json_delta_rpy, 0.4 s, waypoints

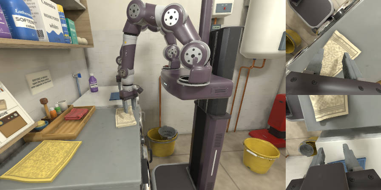R 406 -222 125, 1 1 -100, 99 11 1, 48. L 351 21 83, 0 1 -100, 78 63 0, 48. Base. Camera 289 707 416, -3 -94 -34, -100 4 -4

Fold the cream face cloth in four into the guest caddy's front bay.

{"right": {"position": {"x": 23.8, "y": -53.1, "z": 36.0}, "rotation": {"roll": -0.6, "pitch": 0.4, "yaw": 1.5}}, "left": {"position": {"x": 8.5, "y": -35.4, "z": 10.0}, "rotation": {"roll": -0.3, "pitch": -0.3, "yaw": 29.2}}}
